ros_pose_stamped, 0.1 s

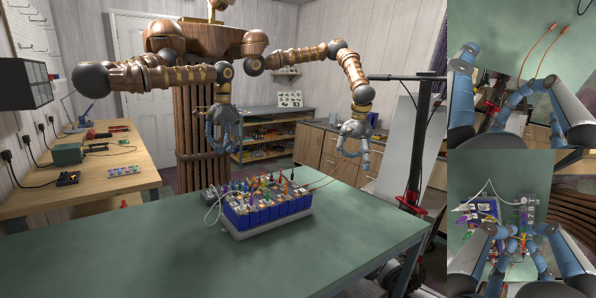R 450 -134 248, 0 0 -100, -71 71 0, 30, tips 0 -25 179, 25 0 179, 0 25 179, -25 0 179. L 614 447 167, 1 0 -100, -45 -89 0, 0, tips 0 7 162, 118 0 176, 0 -8 162, -120 0 175. Base. Camera 1189 -501 529, -84 42 -33, 45 90 1
right_pose: {position: {x: 0.4498, y: -0.1340, z: 0.2484}, orientation: {x: -0.384, y: 0.923, z: 0.000, w: 0.002}}
right_gripper: {position: 0.0305}
right_thumb: {thumb_x: 0.0000, thumb_y: -0.0251, thumb_z: 0.1790}
right_index: {index_x: 0.0246, index_y: -0.0001, index_z: 0.1788}
right_middle: {middle_x: -0.0001, middle_y: 0.0250, middle_z: 0.1791}
right_ring: {ring_x: -0.0247, ring_y: -0.0003, ring_z: 0.1792}
left_pose: {position: {x: 0.6141, y: 0.4467, z: 0.1667}, orientation: {x: -0.973, y: 0.232, z: -0.004, w: 0.001}}
left_gripper: {position: 0.0000}
left_thumb: {thumb_x: 0.0000, thumb_y: 0.0070, thumb_z: 0.1621}
left_index: {index_x: 0.1177, index_y: -0.0001, index_z: 0.1763}
left_middle: {middle_x: 0.0002, middle_y: -0.0083, middle_z: 0.1624}
left_ring: {ring_x: -0.1204, ring_y: -0.0004, ring_z: 0.1752}
base: {forward: 0.0000, left: 0.0000, turn_left: 0.000}

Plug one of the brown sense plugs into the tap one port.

right_pose: {position: {x: 0.4496, y: -0.1340, z: 0.2481}, orientation: {x: -0.384, y: 0.923, z: 0.000, w: 0.002}}
right_gripper: {position: 0.0302}
right_thumb: {thumb_x: 0.0000, thumb_y: -0.0250, thumb_z: 0.1792}
right_index: {index_x: 0.0245, index_y: -0.0001, index_z: 0.1788}
right_middle: {middle_x: 0.0002, middle_y: 0.0258, middle_z: 0.1791}
right_ring: {ring_x: -0.0251, ring_y: -0.0005, ring_z: 0.1792}
left_pose: {position: {x: 0.6122, y: 0.4425, z: 0.1965}, orientation: {x: -0.973, y: 0.232, z: -0.003, w: 0.000}}
left_thumb: {thumb_x: 0.0000, thumb_y: -0.0018, thumb_z: 0.1550}
left_index: {index_x: 0.1151, index_y: -0.0001, index_z: 0.1772}
left_middle: {middle_x: 0.0002, middle_y: 0.0065, middle_z: 0.1502}
left_ring: {ring_x: -0.1176, ring_y: -0.0004, ring_z: 0.1766}
base: {forward: -0.0001, left: 0.0000, turn_left: 0.000}
